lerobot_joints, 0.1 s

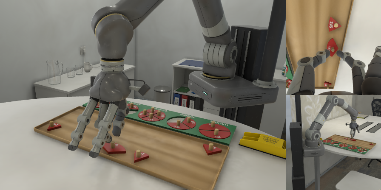R joints -31 33 1 89 -17 65 -36, 583 320 62, 3 4 -100, 66 75 5, 20, tips 0 -22 176, 30 125 157, 0 21 178, -30 124 157. Torso joints 920. Base. Camera 667 904 393, -26 -90 -35, -96 27 1
{"j1.pos": -30.5, "j2.pos": 32.8, "j3.pos": 0.7, "j4.pos": 88.7, "j5.pos": -17.2, "j6.pos": 65.3, "j7.pos": -35.8, "grip.pos": 13, "thumb_x.pos": 0.0, "thumb_y.pos": -22.4, "thumb_z.pos": 176.0, "index_x.pos": 30.3, "index_y.pos": 124.6, "index_z.pos": 157.0, "middle_x.pos": 0.0, "middle_y.pos": 20.5, "middle_z.pos": 178.0, "ring_x.pos": -30.3, "ring_y.pos": 124.5, "ring_z.pos": 156.6, "t1.pos": 920.3, "forward.pos": 0.0, "left.pos": 0.0, "turn_left.pos": 0.0}

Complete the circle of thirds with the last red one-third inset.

{"j1.pos": -30.5, "j2.pos": 32.7, "j3.pos": 0.7, "j4.pos": 89.2, "j5.pos": -16.9, "j6.pos": 64.2, "j7.pos": -35.2, "grip.pos": 13, "thumb_x.pos": 0.0, "thumb_y.pos": -22.3, "thumb_z.pos": 176.0, "index_x.pos": 30.3, "index_y.pos": 124.9, "index_z.pos": 157.3, "middle_x.pos": 0.0, "middle_y.pos": 20.6, "middle_z.pos": 178.0, "ring_x.pos": -30.3, "ring_y.pos": 124.5, "ring_z.pos": 156.6, "t1.pos": 920.4, "forward.pos": 0.1, "left.pos": 0.0, "turn_left.pos": 0.0}
